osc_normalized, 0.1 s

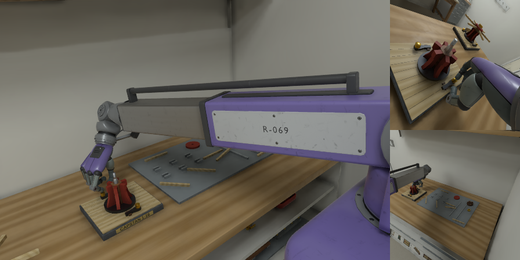R 722 250 41, 0 0 -100, -54 84 0, 6, tips 17 30 104, 18 65 105, 7 36 87, -9 31 77, -18 32 70. Base. Camera -27 439 498, 76 -54 -37, -60 -79 -7

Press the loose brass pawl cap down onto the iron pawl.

[-0.007, -0.004, -0.023, 0.000, 0.000, 0.000, 0.87, 0.000, 0.000, 0.000, 0.000, 0.000, 0.000, 0.000, 0.000, 0.000, 0.000, 0.000, 0.000, 0.000, 0.000, 0.000, 0.000, 0.000, 0.000]
